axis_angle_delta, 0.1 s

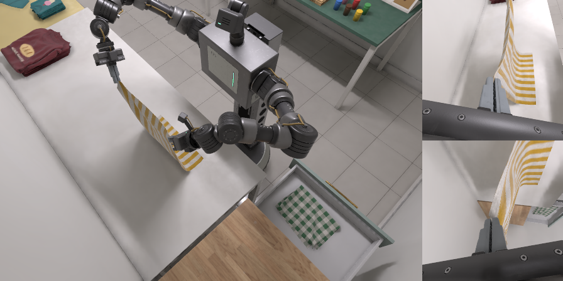R 572 -179 1291, 28 65 -71, -92 -3 -38, 2. L 562 207 1291, 28 -72 -64, -92 -2 -39, 2. Base. Camera 757 710 2197, -29 -39 -88, -77 64 -3

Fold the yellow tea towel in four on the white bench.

right position: 2.5 0.1 -2.3; rotation: 0.40 -0.86 -0.33 1.2; gripper: 0.1
left position: 2.5 0.1 -2.3; rotation: 0.16 -0.76 0.62 0.8; gripper: 0.0
base: 0.0 0.0 0.0
